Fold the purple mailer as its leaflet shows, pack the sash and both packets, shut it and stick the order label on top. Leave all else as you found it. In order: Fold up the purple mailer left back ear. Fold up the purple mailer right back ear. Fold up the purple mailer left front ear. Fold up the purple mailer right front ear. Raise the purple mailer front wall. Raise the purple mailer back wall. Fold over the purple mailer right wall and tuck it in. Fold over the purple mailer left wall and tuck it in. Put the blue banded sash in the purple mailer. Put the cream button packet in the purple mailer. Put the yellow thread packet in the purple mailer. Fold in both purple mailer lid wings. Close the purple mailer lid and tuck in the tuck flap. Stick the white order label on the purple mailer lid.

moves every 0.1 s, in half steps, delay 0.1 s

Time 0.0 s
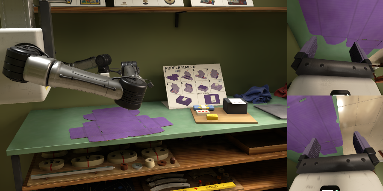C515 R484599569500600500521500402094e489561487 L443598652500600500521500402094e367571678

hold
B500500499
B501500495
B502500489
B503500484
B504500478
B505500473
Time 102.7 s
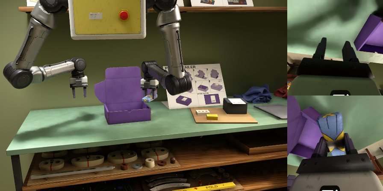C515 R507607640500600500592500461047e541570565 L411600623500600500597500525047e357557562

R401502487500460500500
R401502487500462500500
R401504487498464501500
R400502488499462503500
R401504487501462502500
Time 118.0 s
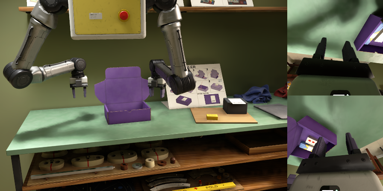C515 R522605642499600500588501452057e546569564 L411600623500600500597500525047e357557562

R578502495499538498500
R577504491502538499500
R576504485502538499500
R576506482500536500500
R575506480499536498500
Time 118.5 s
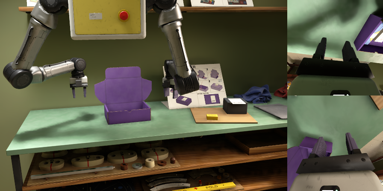C515 R543606639500600501566501425057e550567558 L411600623500600500597500525047e357557562

R577506479499538498500
R576508477500538500500
R576508477500538500500
R576508477500538500500
R574508479499538498500
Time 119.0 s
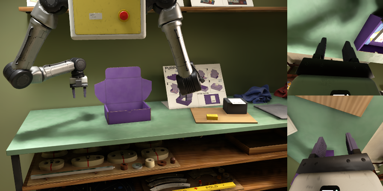C515 R563608634500600500536500407057e552566553 L411600623500600500597500525047e357557562

R575508476499538498500
R576506477502538499500
R576506477502536499500
R576508477499536498500
R576508477499538498500
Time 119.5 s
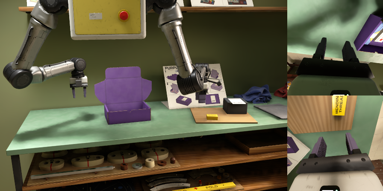C515 R586610627500600500498500400057e554566552 L411600623500600500597500525047e357557562

R559506484500530500500
R528502492500514500500
hold
hold
hold
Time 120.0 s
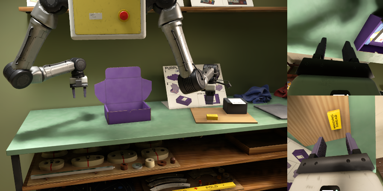C515 R593611625500600500485500401057e555565553 L411600623500600500597500525047e357557562

R512522497500500500509
R520546494e510496501
R522554490
R519552493
R512550497
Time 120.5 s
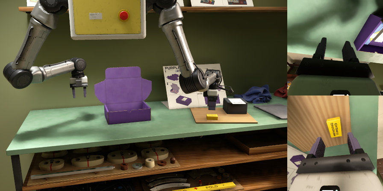C515 R597620624500600500485500401066e556565553 L411600623500600500597500525047e357557562

R506548498
R503546498
R502542499
R500526500
hold
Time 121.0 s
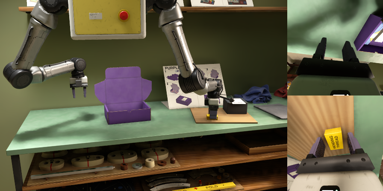C515 R599632623500600500485500401066e556565557 L411600623500600500597500525047e357557562

R500500500
hold
R500500500500500500467
hold
hold
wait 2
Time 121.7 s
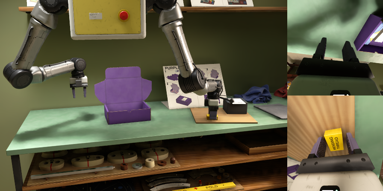C515 R599633623500600500485500401051e556565557 L411600623500600500597500525047e357557562

hold
hold
hold
R498492501
R494456502500500500492
R491418501
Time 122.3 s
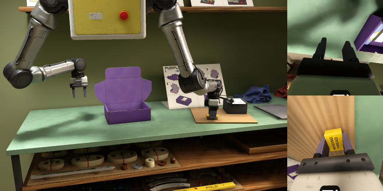C515 R599632624500600500485500401039e556565557 L411600623500600500597500525047e357557562

R489398502
R489402502
R494438502
hold
hold
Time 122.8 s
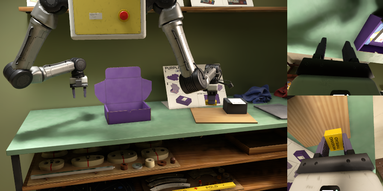C515 R596610624500600500485500401039e556565552 L411600623500600500597500525047e357557562

R500500500
R497498502500498500500
R473498510500484500500
R447498517500470500500
R432498520500464500500
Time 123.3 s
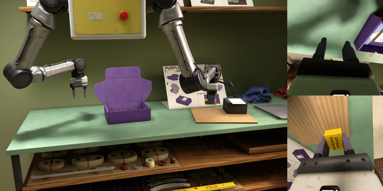C515 R592610625500600500493500400039e556565552 L411600623500600500597500525047e357557562

R430496521500462500500
R433496522500462500500e501500497
R434496523500462500500e503500501
R434496523500462500500e502500506
R431496523499462503500
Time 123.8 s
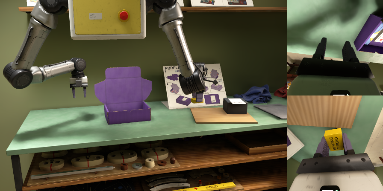C515 R576609630501600500524500403039e555565551 L411600623500600500597500525047e357557562

R431496523499462503500
R433496522501462502500
R433496522500464500500
R433496522500464500500
R432496524500462500500
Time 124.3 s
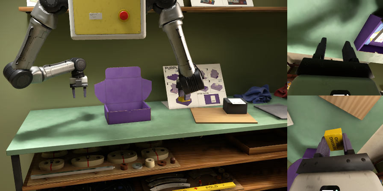C515 R556608636501600500559500419039e554566555 L411600623500600500597500525047e357557562

R434496523500462500500
R432498520500462500500
R433498517499462503500
R431498515499462503500
R433498514500464500500
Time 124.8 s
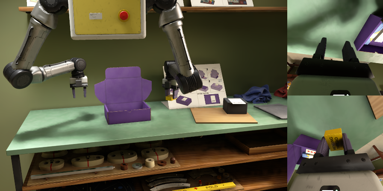C515 R538607642500600500583500444039e553567562 L411600623500600500597500525047e357557562

R431500511500464500500
R430502509500462500500
R431502507501462502500
R431502504501462502500
R431504499498462501500
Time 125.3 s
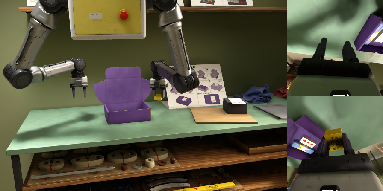C515 R521607644500600500596500473039e550567567 L411600623500600500597500525047e357557562

R430504498498462501500
R430504498500462500500
R430506498500464500500
R431516497500464500500
R434530497501466502500
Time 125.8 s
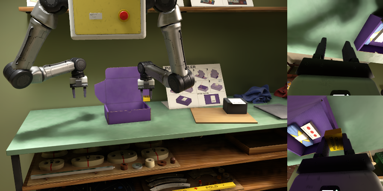C515 R502609643501600500600499507039e545568574 L411600623500600500597500525047e357557562

R456554498501476502500
R478576500500488500500
R496582500
R500576500
R500560500
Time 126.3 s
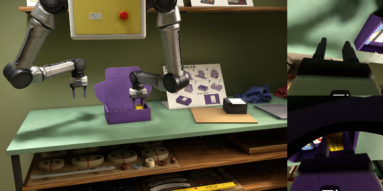C515 R493624643501600500597499526039e540569577 L411600623500600500597500525047e357557562

R500544500
R500522500
hold
hold
R502502499498500501510 L504496507505510497500
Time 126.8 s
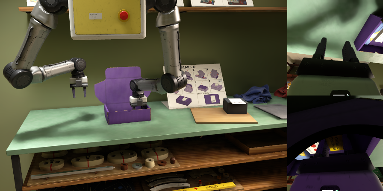C515 R492634643500600500597500525039e538569577 L411600623500600500597500525047e357557562

R502494499500500500508 L506490513510522494500
R502456496500500500500 L506488517512526492500
R503414493 L508488516513526491500
R506392494501498502500 L510490515513526491500
R508394495501496502500 L509490513513526491500
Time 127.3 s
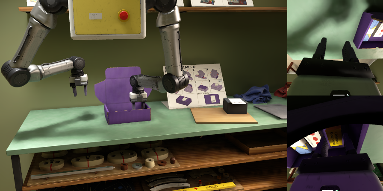C515 R493625642500600500597500526049e540569576 L412597626506599508600493507047e353554563

R523412499503484508500 L508488516512526490500
R539436508506474513500 L508488516512526490500
R551458513508468516500 L510488515513526491500
R552470514509468518500 L510488515513526491500
R549476514509468518500 L510488515512526492500
